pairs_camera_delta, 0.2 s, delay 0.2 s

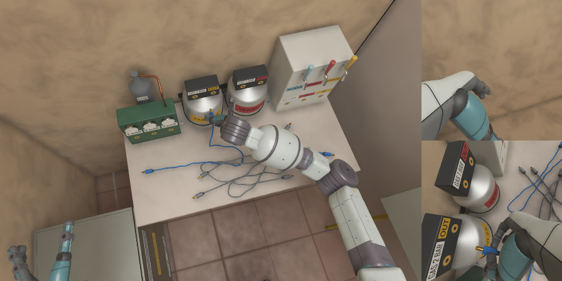R -3 -88 1148, -74 -19 65, 65 6 76, 2, tips 27 43 134, 29 75 135, 9 56 78. L -386 229 638, -38 -84 40, 89 -44 -9, 119, tips 21 14 152, 30 -130 154, 6 -130 154. Base. Camera 1243, 0 -37 -93

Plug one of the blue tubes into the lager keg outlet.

R: position x=+22 y=-59 z=+18 rotation rx=-5.3 ry=+1.0 rz=+7.8 grip=-2 thumb thumb_x=+3 thumb_y=+25 thumb_z=-15 index index_x=+2 index_y=-20 index_z=-10 middle middle_x=+0 middle_y=+0 middle_z=+0 | L: position x=+0 y=+0 z=+1 rotation rx=+0.0 ry=+0.0 rz=-0.1 | base forward=+0 left=+0 turn_left=+0.0
